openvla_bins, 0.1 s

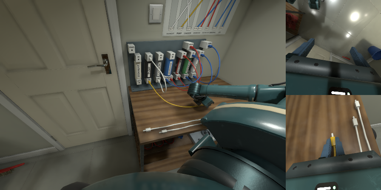R 414 55 614, 71 39 59, 30 60 -75, 14. L -466 242 97, 0 79 62, -83 34 -43, 110. Base. Head -34 38. Camera 460, 0 -79 -61

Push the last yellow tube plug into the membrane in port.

122 118 121 128 119 120 1 128 128 128 128 128 128 255 128 128 128 128 128
